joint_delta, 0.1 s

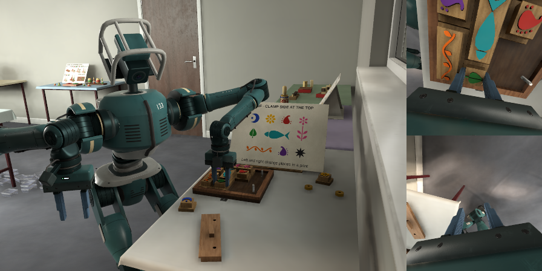R joints 111 69 -99 101 -81 99 -118, 430 -371 168, -1 0 -100, -50 -87 1, 46. L joints 113 53 -123 135 -90 70 19, 315 193 42, -1 0 -100, 86 52 -1, 39. Torso joints 258. Base. Camera 1231 -543 580, -78 56 -29, 60 80 -4

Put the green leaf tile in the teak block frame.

L500500500500500500500510 B500500500
